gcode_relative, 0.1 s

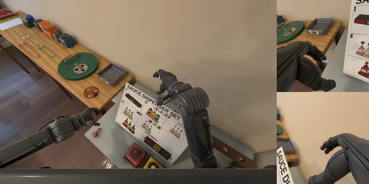R 450 -79 362, 38 30 -88, 91 5 41, 62, tips 12 2 104, 20 77 105, 5 76 105, -8 34 55, -18 33 50. L 358 204 200, 5 -38 -92, -98 -21 3, 47, tips 13 -10 105, 20 -70 105, 5 -70 105, -8 -34 55, -18 -33 50. Base. Head 0 55. Camera 124 2 768, 57 0 -82, 0 -100 0

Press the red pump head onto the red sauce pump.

T1 G91 G1 X0.0 Y0.0 Z0.0 A0.0 B0.0 C0.0 S62.1
T2 G91 G1 X-3.6 Y7.8 Z-16.9 A0.4 B0.0 C8.2 S50.0
